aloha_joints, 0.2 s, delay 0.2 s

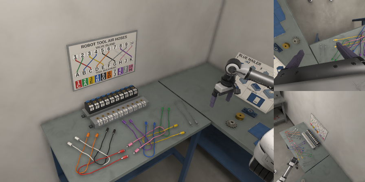R joints 81 111 -72 111 -64 98 -144, 631 -144 282, 0 0 -100, 0 100 0, 110. Torso joints 620. Base. Camera 37 736 1025, 69 -41 -60, -47 -88 6
[1.415, 1.935, -1.254, 1.944, -1.112, 1.711, -2.521, 1.00, 0.620, 0.000, 0.000, 0.000]

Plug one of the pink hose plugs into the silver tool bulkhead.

[1.415, 1.936, -1.254, 1.944, -1.112, 1.711, -2.521, 1.00, 0.620, 0.060, 0.066, -0.001]
